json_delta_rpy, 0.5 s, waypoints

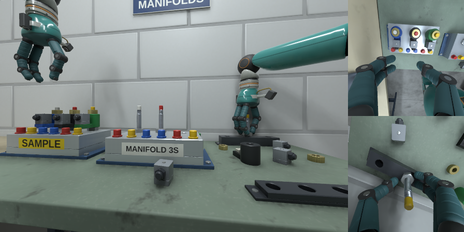R 629 -215 54, 0 1 -100, -51 86 1, 33, tips 0 -25 145, 12 25 146, -12 25 146. L 463 397 217, 1 -1 -100, 0 -100 1, 44, tips 0 32 146, 12 -30 147, -12 -30 147. Base. Head 6 0. Camera 183 9 105, 99 10 0, 10 -99 0

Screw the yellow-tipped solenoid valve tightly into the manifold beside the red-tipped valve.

{"right": {"position": {"x": 0.0, "y": 0.2, "z": -5.3}, "rotation": {"roll": 0.3, "pitch": 0.2, "yaw": -0.7}, "grip": 0.15, "thumb": {"thumb_x": 0.0, "thumb_y": 7.3, "thumb_z": 0.0}, "index": {"index_x": 0.0, "index_y": -7.2, "index_z": 0.0}, "middle": {"middle_x": 0.0, "middle_y": -7.2, "middle_z": 0.0}}, "left": {"position": {"x": -0.1, "y": 0.1, "z": 0.1}, "rotation": {"roll": 0.3, "pitch": 0.2, "yaw": 0.0}, "grip": 0.36, "thumb": {"thumb_x": 0.0, "thumb_y": 0.3, "thumb_z": 0.3}, "index": {"index_x": 0.0, "index_y": -0.4, "index_z": 0.1}, "middle": {"middle_x": 0.0, "middle_y": -0.4, "middle_z": 0.1}}, "base": {"forward": 0.4, "left": 0.2, "turn_left": 0.0}, "head": {"pan": 0.0, "tilt": -0.1}}
